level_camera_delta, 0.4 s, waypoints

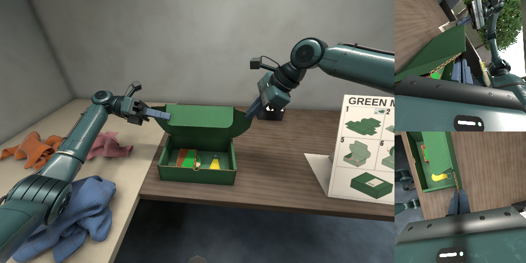R 163 261 451, -42 88 24, 10 -21 97, 2. L -93 264 442, 97 13 -21, -7 -68 -73, 2. Base. Head 0 36. Camera 454, 0 59 81, 100 0 0

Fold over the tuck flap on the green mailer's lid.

R500500500500500500498 L500495495476500501510 B500500500
